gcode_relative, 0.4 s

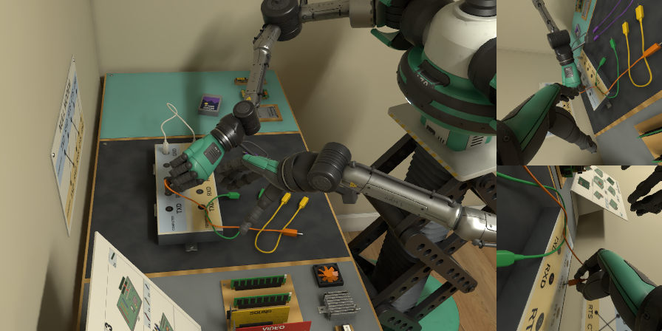R 642 -90 888, 73 -28 -62, 48 86 16, 0, tips 5 39 123, 17 56 125, 7 45 63, -10 43 56, -22 42 51. L 568 101 982, 64 -8 -76, 12 99 0, 96, tips 15 12 123, 21 -106 124, 4 -106 125, -13 -107 122, -28 -104 102. Base. Camera 842 733 1629, -33 -71 -63, -93 37 7

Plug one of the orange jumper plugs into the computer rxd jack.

T1 M100 (thumb) -0.9 -5.7 4.0
T1 M100 (index) -1.9 7.1 5.5
